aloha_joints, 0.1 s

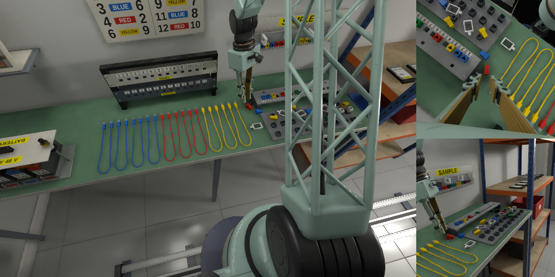R joints 7 43 110 -14 40 154, 682 -137 911, -21 -12 -97, -50 87 0, 26. Torso joints 163. Base. Camera 48 195 1579, 53 -12 -84, -22 -98 0
[0.131, 0.749, 1.916, -0.238, 0.690, 2.692, 0.15, 0.163, 0.000, 0.000, 0.000]

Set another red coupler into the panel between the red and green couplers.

[0.132, 0.754, 1.920, -0.241, 0.680, 2.694, 0.15, 0.163, 0.000, 0.000, 0.000]
